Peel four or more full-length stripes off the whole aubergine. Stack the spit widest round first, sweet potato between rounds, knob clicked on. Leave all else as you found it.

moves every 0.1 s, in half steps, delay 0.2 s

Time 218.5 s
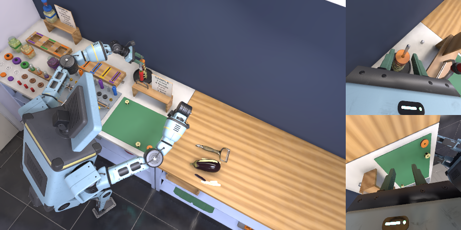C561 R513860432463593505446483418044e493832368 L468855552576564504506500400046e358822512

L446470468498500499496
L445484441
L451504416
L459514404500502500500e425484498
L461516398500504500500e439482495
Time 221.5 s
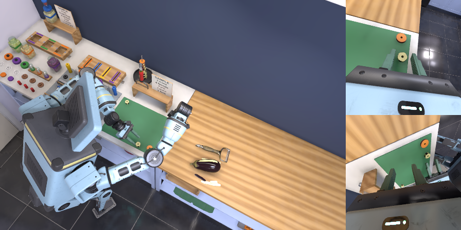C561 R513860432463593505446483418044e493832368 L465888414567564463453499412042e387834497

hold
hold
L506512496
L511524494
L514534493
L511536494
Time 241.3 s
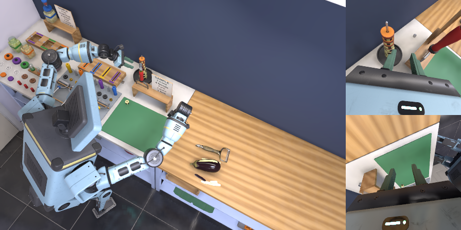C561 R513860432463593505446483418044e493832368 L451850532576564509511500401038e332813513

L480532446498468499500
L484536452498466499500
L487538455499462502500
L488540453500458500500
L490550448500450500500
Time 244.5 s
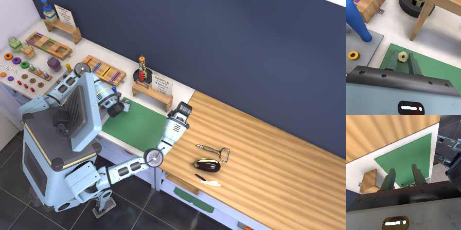C561 R513860432463593505446483418044e493832368 L442897495524564573595500468026e378830504

L500500500500500500504
hold
L500498500
L500488500e500486500
L500472500500502500500
L503448499500506500500
L504424502500512500500
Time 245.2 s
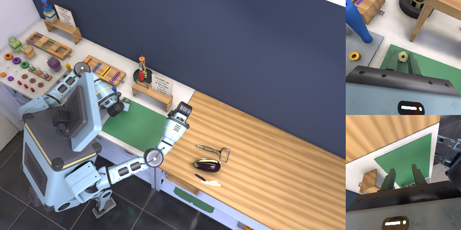C561 R513860432463593505446482418044e493832368 L442894495525564573595500468025e377827504

L507408509498522499500e450436515
L508402521498534499500
L514402534500544500500
L515410546500550500500
L519408552500552500500
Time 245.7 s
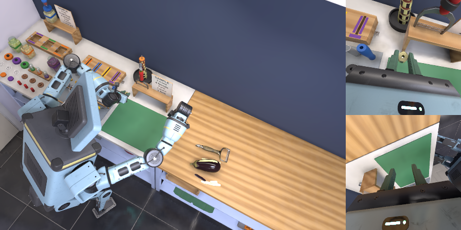C561 R512860432463593505446482418044e493831368 L445868501545564562581500441025e361813509

L519412552500552500500e403476508
L517412551500552500500e414480502
L517414551500552500500e433488499
L520422550501548498500e454482495
L520438550500544500500
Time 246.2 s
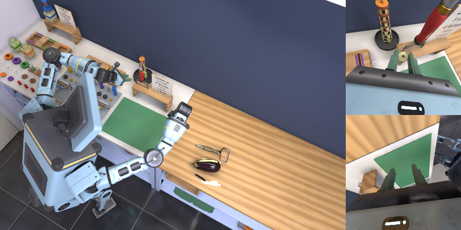C561 R513860432463593505446483418044e493832368 L450846514567565536548500412025e337807512

L522446555500540500500
L527458564501536498500
L534472572501532498500e544536510
L539490580500526500500e563548510
L542510584502516501500
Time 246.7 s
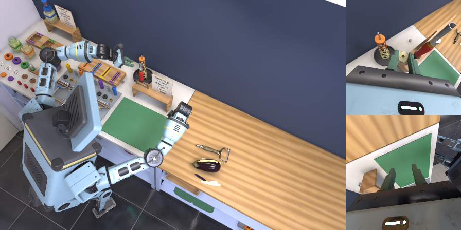C561 R512860432463593505446483418044e493832368 L457832530576564510514499401025e340809512

L543516582503508499500
L538518573
L527512553
L516508533502498501500
L508504517
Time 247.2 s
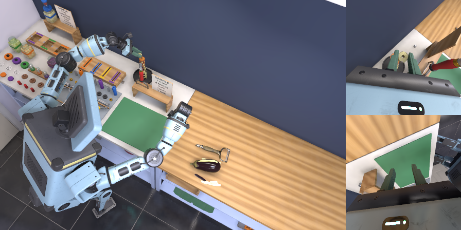C561 R513860433463593505446483418044e493832368 L468835550577564503505499400025e359817510

L502502505
hold
hold
L500506500
L500514500
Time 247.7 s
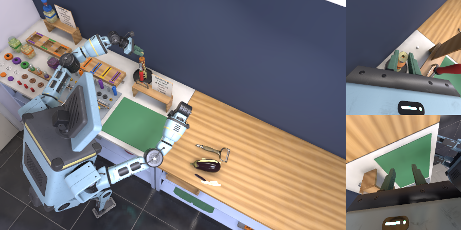C561 R513860432463593505446483418044e493832368 L469836552577564504506499400025e362817510

L500520500
L500522500
L500530500
L500542500
L500548500
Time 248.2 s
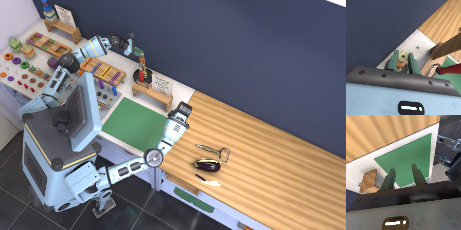C561 R512860432463593505446483418044e493832368 L469840552577563505506500400025e361819510

L500544500
L500536500
L500530500
L500532500
hold
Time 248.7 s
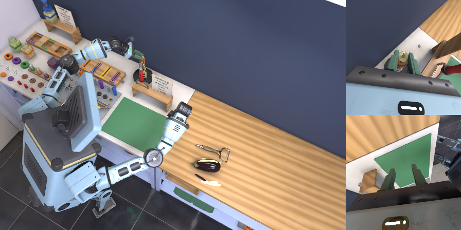C561 R512860432463593505446483418044e493832368 L469846552578562505507500400025e359823511

hold
hold
R503500497499506497488 L500514500
R509502489497516497500 L500502500499502508510
R514502478496530494500e520496450 L500498500499500506509
R516502468496544489500e526486429 L500492500
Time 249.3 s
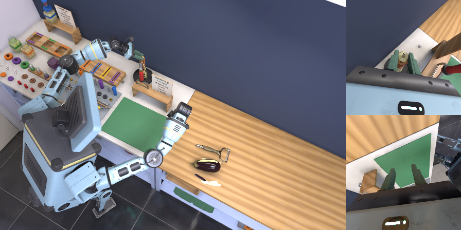C561 R513860431464593505443483420032e494833366 L469846552578563505506500400025e360822511

R521502452492556488500e524488419 L489490495
R525504441490562489500e519494417 L478486495
R529508434489564491500 L459482489
R529508432486564492500 L442476477
R528506429485566494500 L433480454e406484512
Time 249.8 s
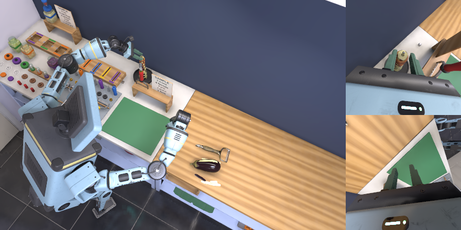C561 R518861419478597512411485457032e499831344 L465844551576564505506500400034e354820513

R527504427485566495500 L431490433e400488505
R527506427484564497500 L433498423e407492499
R529506428483564499500e499496452 L435498419498502499500e410494496
R527506427482566501500e496494455 L435502419e415504490
R525502428484564502500 L434496421
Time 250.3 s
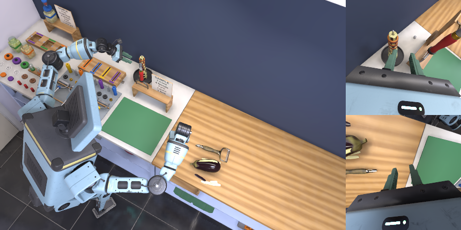C561 R526863400488599508403487518032e499831328 L447840536577564505507500400034e328818514

R523508427484564506500 L434500421
R525506428483566508500 L435498419
R524504430485566509500 L435498419
R522506429487564510500 L436498422
R522506429488564512500 L441498429
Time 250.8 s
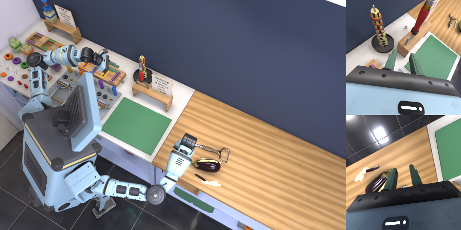C561 R532864379485599500433490574032e498831318 L428840514577564505506500400034e308821510

R522504429490566513500e494496469 L448498438
R523504432492564514500e489494465 L464500456
R522504433494564515500 L479500473
R522506433495564515500 L491500490
R521506435497564516500
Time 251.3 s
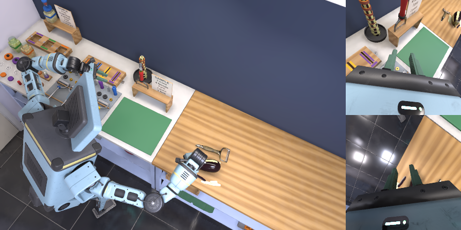C561 R538865360473596504490493599032e495831309 L414840499577564505506500400034e297824506

R523504436502564516500
R523502436503564514500
R524504434504566515500
R525504437506566516500
R529504438508564512500
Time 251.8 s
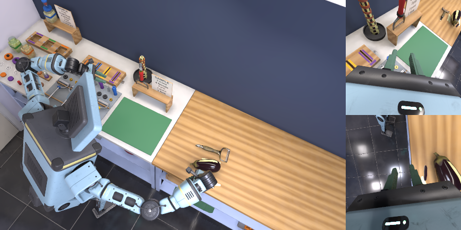C561 R544867340467591527556496583032e492832300 L413839498577564504506500400034e297824506

R529504438509564510500 L500500500
R529504438512564512500
R529504443513562510500
R526502455513558506500
R520502465511550505500
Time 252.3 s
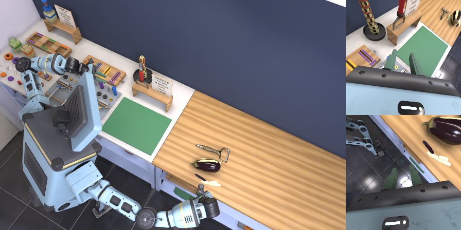C561 R551867325478584550591499541032e487833290 L413839498577564504506500400034e297824506

R513500475507534503500
R509500484504520500500
R506502492503510499500
hold
R500500500
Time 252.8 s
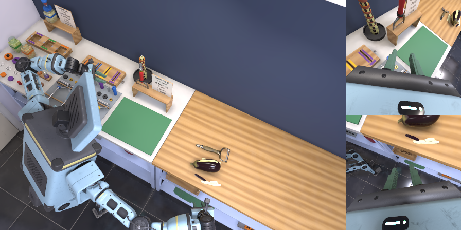C561 R555867317496579561600500507032e481833283 L413839498577564504506500400034e297824506

hold
hold
B500498504
B499496512
B499493521
B499489529
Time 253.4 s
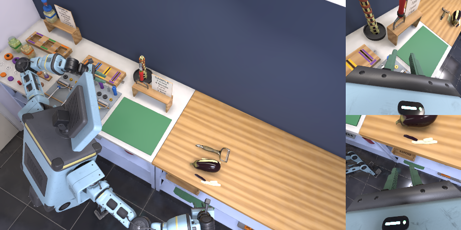C561 R557867319495579562600500508032e483833284 L412840498577564505507499400034e295824504

B498486537
B498484544
B498482551
B498480558
B497478564
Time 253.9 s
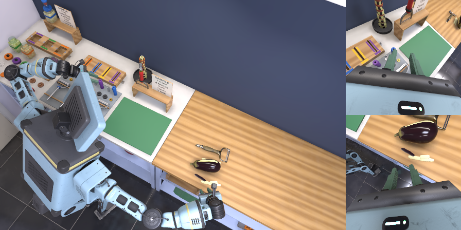C561 R567867342486579560597500523032e500833296 L397839497575564517522500402034e281824486

B497475569
B497474573
B498473576
B498472578
B497471580
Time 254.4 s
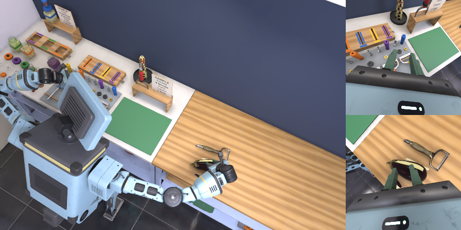C561 R577867386470579554588500548032e523833325 L372839491568564536547500412034e263824449

B497471581
B498471581
B498471580
B497472579
B497473576
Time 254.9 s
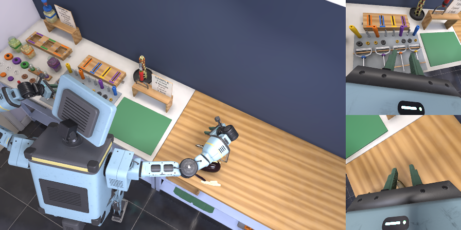C561 R573867439455579543569500573032e541833363 L345839476554564555572500431034e255824402

B498474573
B498476568
B498478562
B498480556
B498482551
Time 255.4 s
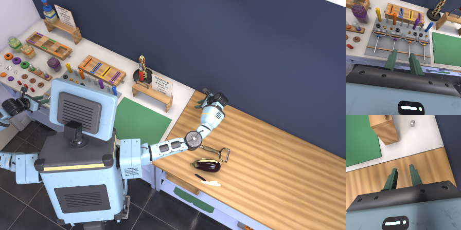C561 R556868481445579529547500588032e546833400 L328839456537564567588500452034e259824361

B498485544
B498488536
B498490527
B499493519
B499496511
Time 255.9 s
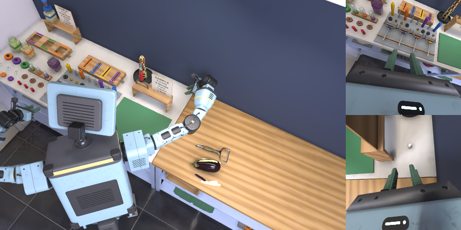C561 R541868504442579520532500595032e544833422 L319839442525564573595500467034e267824338

hold
hold
hold
hold
hold
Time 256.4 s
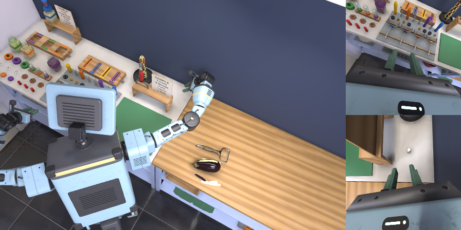C561 R539867506441579519531500595032e544833424 L319839441524564573595500469034e268824336

R491508505
R482518512
R466534522
R452548531500498500500
R443556536
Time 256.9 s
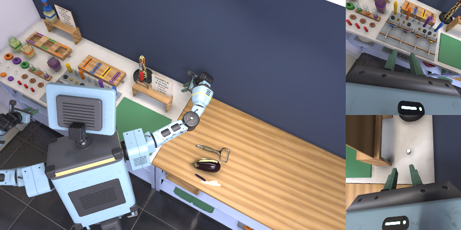C561 R534873509441579519530500595032e543834426 L319839441524564573595500469034e269824336

R443558536500498500500
R446556535
R448550534
R461538525
R476524516
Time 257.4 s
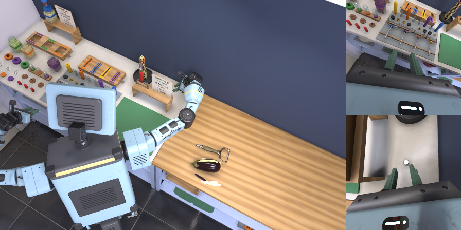C561 R521886519441579518529500596032e537840434 L319839441524564573595500469034e269824336

R491510507
R497504503500498500500
hold
hold
hold
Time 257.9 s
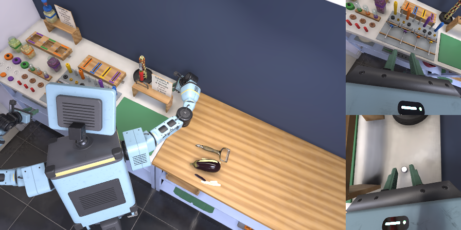C561 R517890521441579517528500596032e535842436 L319839441524564573595500469034e268824336

R495508502
R488520503
R488530503
R495534502
R497530501
R500524500
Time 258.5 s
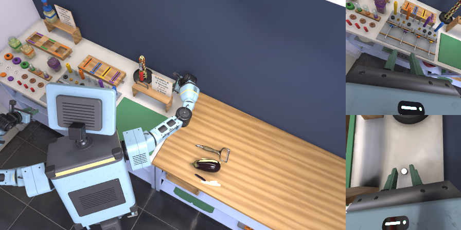C561 R515895522441579517528500596032e534844437 L319839441524564573595500469034e268824336

R500514500
hold
hold
R500500500500500500468
hold
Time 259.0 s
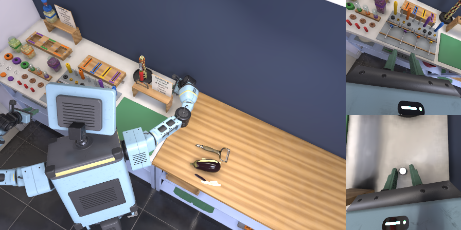C561 R515899522441579518529500596032e533845437 L319839441524564573595500469034e269824336

hold
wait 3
R500498500
R500488500
R500472500
R499444502
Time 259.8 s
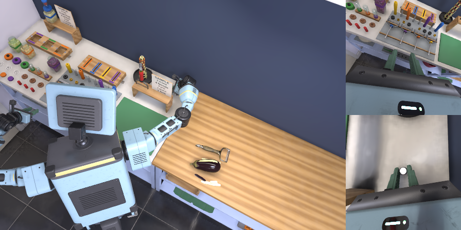C561 R515899522441579517528500596021e533845437 L319839441524564573595500469034e268824336

R496418505
R492402508e502464501
R487394510e495462511
R486390512e488462519
R486390513500502500500e482468521
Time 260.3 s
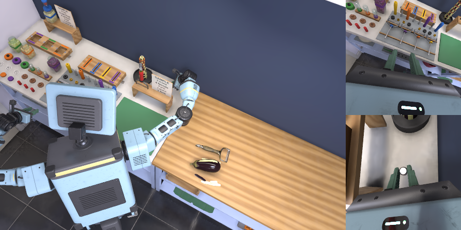C561 R514879523441579518528500596021e534837438 L319839441524564573595500469034e269824336

R483392514500504500500e478466525
R477394518500506500500e472462525
R464400522500512500500e474458526
R451408529500516500500
R433428539501520498500
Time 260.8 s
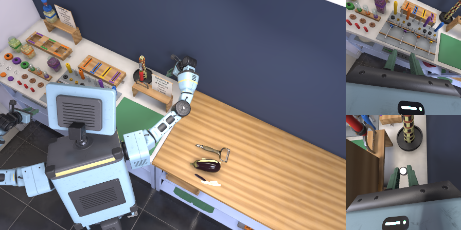C561 R508847528442579520533500594021e528827444 L319839441524564573595500469034e269824336

R417446545501524498500
R408470547502526501500
R405486548502526501500
R410494546502522501500
R420496539502518501500
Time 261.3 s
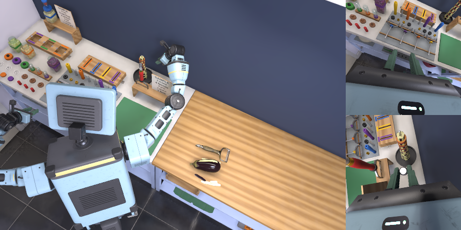C561 R489834538447579531551500586021e518822452 L319839441524564573595500469034e268825336

R442498527500514500500
R467500516500508500500
R486500507
R497500503500502500500
hold
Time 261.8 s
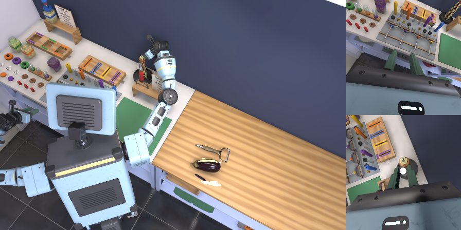C561 R472834547452579538562500578021e510821456 L319839441524564573595500469034e268825336

hold
hold
R493500506
R483502514
R470502524
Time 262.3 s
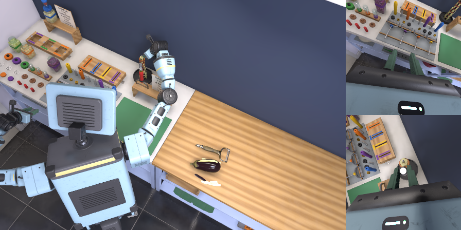C561 R472834547452579538563500578021e509821457 L319839441524564573595500469034e268825336

R466502529
R473504523
R486506513
R496512505
R500520500
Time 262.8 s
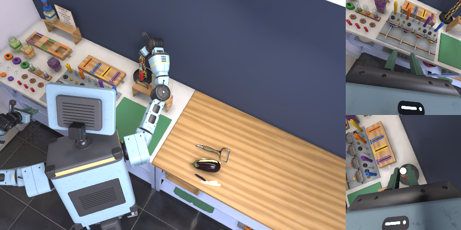C561 R465835553452579538563500578021e499819461 L319840441524564573595500469034e268825336

R500522500
R500520500
R500524500
R499528502
R499522502e511504494
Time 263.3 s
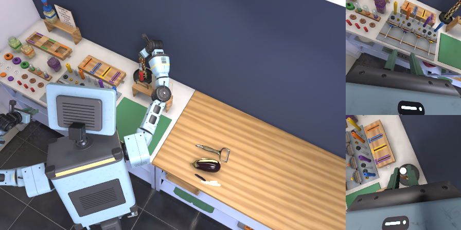C561 R465840553452579538563500578021e501822460 L319839441524564573595500469034e268825336

R499528502e509508495
R499534502
R499540502
R499542502
hold
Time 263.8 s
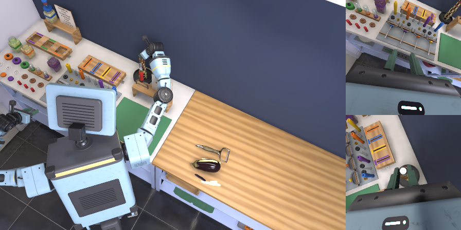C561 R465841553450577541563499578021e504823459 L319839440524564573595500469034e269824336

hold
R498530504
R499520502
R499508502
R497500501
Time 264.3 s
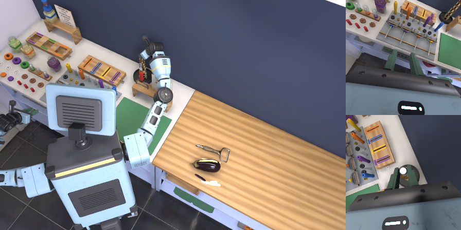C561 R465841553451577540563500578021e504823460 L319840440524564573595500469034e268825336

R497498501
hold
hold
hold
R499496502500500500513
hold
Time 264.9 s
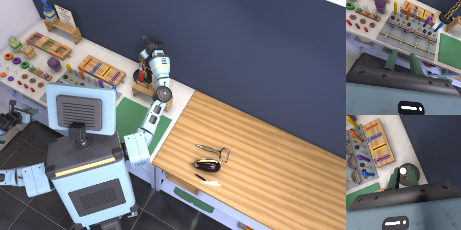C561 R465841553452579538563500578021e502822460 L319839441524564573595500469034e268824336

R497498501
hold
R503498499
R506490496
R515476491
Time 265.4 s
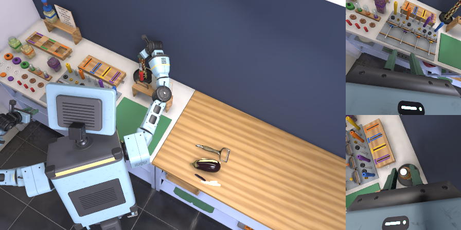C561 R465840553452579538563500578034e502822460 L319839441524564573595500469034e268824336

R523464482
R537458470500500500536
R552460461
R558464457
R552470461
